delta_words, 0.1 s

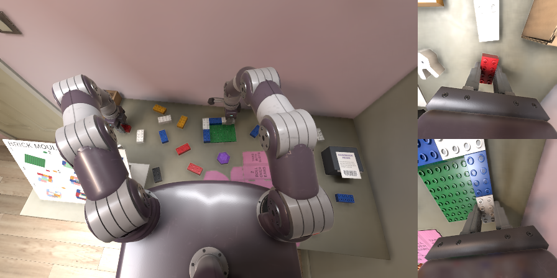R 98 819 525, 0 100 0, -5 0 100, 30. L -421 829 485, 0 100 1, 15 -1 99, 30. Base. Head 0 63. Camera 847, 0 89 45, 100 0 0

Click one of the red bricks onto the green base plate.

R down 10 near 1 tipaway 0 close 10 L right 0 tipaway 0 close 30 B500500500
